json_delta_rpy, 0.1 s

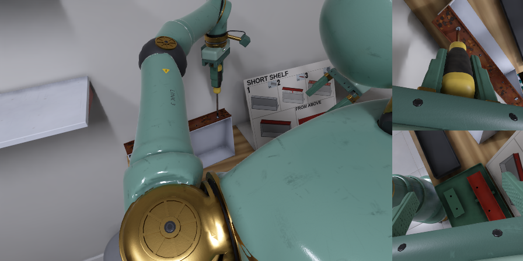R 397 -255 1145, 13 65 -75, 98 -20 0, 110. L 567 15 1189, -1 -1 -100, -74 67 0, 29. Base. Camera -80 230 1568, 74 -15 -66, -25 -97 -7

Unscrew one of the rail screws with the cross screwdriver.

{"left": {"position": {"x": -0.4, "y": -0.1, "z": 0.1}, "grip": 0.00}}
